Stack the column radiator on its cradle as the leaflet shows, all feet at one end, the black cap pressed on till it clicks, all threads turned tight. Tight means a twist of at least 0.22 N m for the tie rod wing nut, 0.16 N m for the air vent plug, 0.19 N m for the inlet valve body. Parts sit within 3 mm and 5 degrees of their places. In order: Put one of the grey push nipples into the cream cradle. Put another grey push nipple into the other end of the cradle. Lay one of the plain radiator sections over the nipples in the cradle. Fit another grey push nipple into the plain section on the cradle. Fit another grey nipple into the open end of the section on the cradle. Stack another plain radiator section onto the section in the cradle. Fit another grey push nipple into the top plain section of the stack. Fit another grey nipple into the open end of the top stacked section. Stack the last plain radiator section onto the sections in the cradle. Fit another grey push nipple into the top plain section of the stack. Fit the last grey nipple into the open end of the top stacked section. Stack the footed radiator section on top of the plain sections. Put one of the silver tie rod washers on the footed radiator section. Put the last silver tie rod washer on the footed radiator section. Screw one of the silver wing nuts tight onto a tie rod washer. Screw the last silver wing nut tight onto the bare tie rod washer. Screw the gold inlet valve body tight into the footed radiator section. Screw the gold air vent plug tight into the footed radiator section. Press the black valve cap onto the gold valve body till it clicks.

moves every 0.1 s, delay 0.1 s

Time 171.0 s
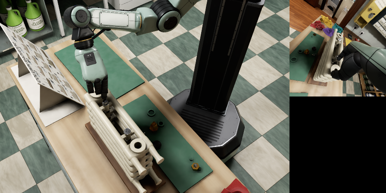C552 R463713427499600499536500407028t519523648i519588649m508553589r486548580e521683490

R512502486
R505501482i500503501
R498501482i499505501
R492501484i499506501
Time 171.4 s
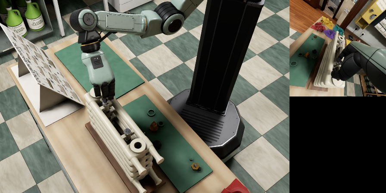C552 R468714423500600500537500407025t519523648i520583649m508553589r486548580e523684488

R486500490500499500500i499506500
R483499496i499505500
R483500503i498504500
R485500508
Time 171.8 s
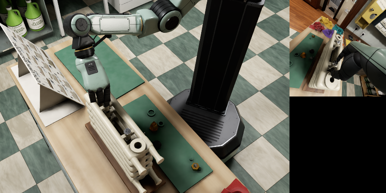C552 R463714418500600500538500408029t519524648i520589650m508553589r486548580e519677485

R490500507
R497500503i500497500
hold
Ri500495499
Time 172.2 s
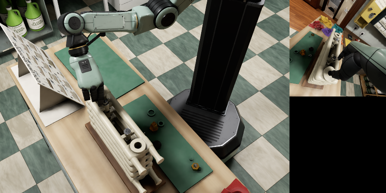C552 R459714420500600500538500408030t519523648i518593650m508553589r486548580e516675486

R500500502i501494499
R499500508
R500500515i501495499
R505500517i501494500
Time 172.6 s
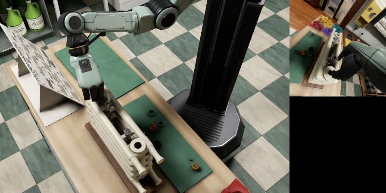C552 R459714421500600500538500408029t519523648i519591650m508553589r486548580e517675486

R509500515
R514500510500499500500i501494500
R518500503
R518501495
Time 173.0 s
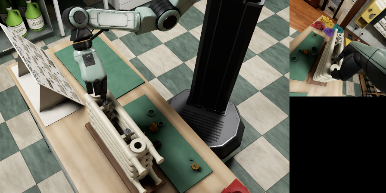C552 R462714427499600499538500407027t519523648i519587650m508553589r486548580e520681490

R515501489i500501500
R509501485i500503500
R501501482i500505500
R494501483501499500500i499506501
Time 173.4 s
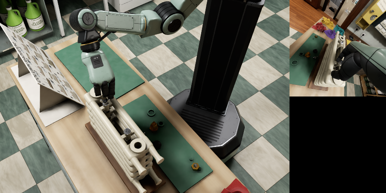C552 R468714423500600500538500408025t519523648i520582649m508553589r486548580e523683488

R490500487t500502500i499502501
R491500491500496500500t500505500i499503501
R493500494499492500500t500508500
R494500495499489501500t500510500
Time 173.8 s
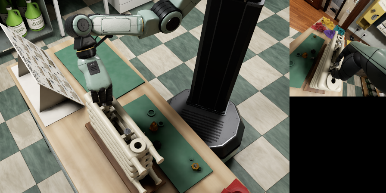C552 R466714418500600501542501409024t519525648i521584650m508553589r486548580e520678484

R496500495499486501500t500504500i499499500
R499500496500485500500t501506498i501488498m500500499r500500499
R502499497500487500500t502518494i503475493m500499496r500500496
R503499498500490500500t503530488i505465487
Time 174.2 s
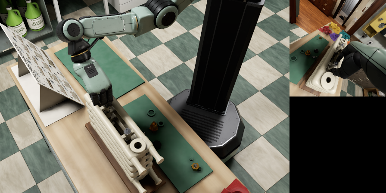C552 R464714416500600500559500419015t520534648i520583650m508553589r486548580e515669481

R503499499500492501500t503528489i505469487m500500496r500500496
R502499501t503522491i505474489m500500496r500500497
R502501501m500500496r500500497
R504502502t503521491i502476489m500500496r500501497
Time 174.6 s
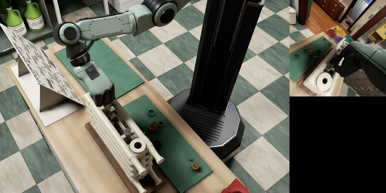C552 R465714415499600500568500427000t520549644i525567646m508552584r486549574e514665478

R503502500t505524490i505473487m500500496r500501497
Rt505521492i505475489m500500496r500501497
Rt504516495i504480492r500501497
Rt503509497i502487495m500501497r500501497
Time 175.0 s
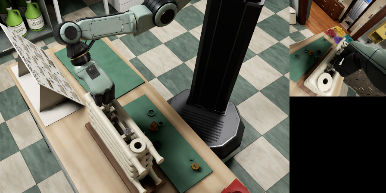C552 R466714415499600500568500427000t519549644i522567648m508552579r486550571e514666479

Rt502503500i501493498r500501498
R503504501501501499500t501501500i499496499m500501499
R501504500500512499500t501501500i501499500m500500501r500500501
R500504500500523500500i501501500m500499501
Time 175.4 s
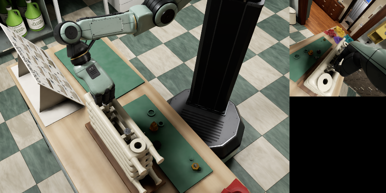C552 R466713415500600500568500426000t518547646i523566648m508553576r486551568e515666478

R500505501500529500500t502502499m500499501
R500505501500532500500t502501499
R501504501500535500500
R500504501500537500500t503501500
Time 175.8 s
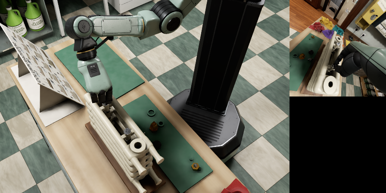C552 R466713415499600500534500406000t516547645i524567648m508552577r486551569e522680484

R500504501500537499500t504502500i500501500
R500504501500537500500t505502500
R501504501500537500500t506502500
R501504501500538500500t506497502i498505502m500500507r500498506
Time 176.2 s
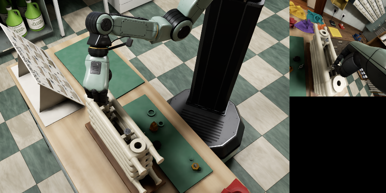C552 R466713415500600500479500402000t516547645i524567648m508552577r486551569e533693488

R501504500500538500500t505497503i498502501m500500511r500498510
R501504500501537500500t504497502m500500507r500499506
R501504500501537500500t504499501i498500500m500501501r500500501
R501504499501538500500t505500501i499499500m500500497r500501497
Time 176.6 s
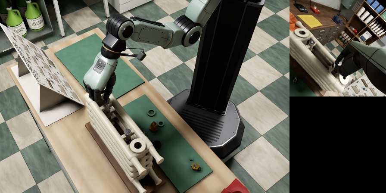C552 R466713415500600500431500428000t515547646i523568648m508552586r486549577e542699487

R501504499501538501500m500500496r500500497
R500504500501538501500t506499501i499501500m500500496r500500497
R500504500501532500500t506498502i499502501r500501497
R500504500501518500500m500500499r500501499
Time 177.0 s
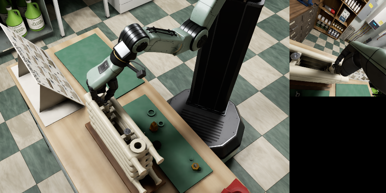C552 R466713415500600500403500476000t513547646i523568648m508552582r486549573e547698480

Rt507497502i499503501m500500502r500500501
Ri499502501m500500503r500499502
Rm500500503r500499503
R500504500500505500500i499503501m500500503
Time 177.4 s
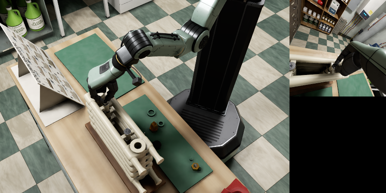C552 R466713415500600500400500491000t513546647i522568649m508552583r486549573e547697477

R500505499500516500500r500500502
R500505499500525500500m499500502r500500502
R499504499500529500500i499503501
R498504499501530500500t509494502i499505501m500500502r500500502
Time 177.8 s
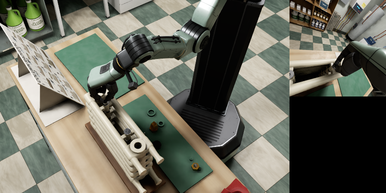C552 R466713414500600500401500511000t511546647i522568649m508552586r486549576e547694474

R498504499501530500500
R498504500500526500500
R499504499500515500500
hold
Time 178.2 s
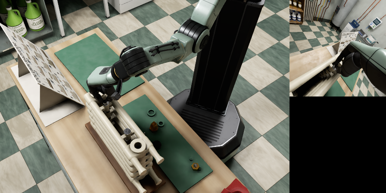C552 R465713414500600499413500550000t506544646i523566648m508552587r486549578e544686466

hold
R500504500501514500500t511496502
R499504500501525500500m500500501
R500504500501520499500t511496503i498506502r500500501
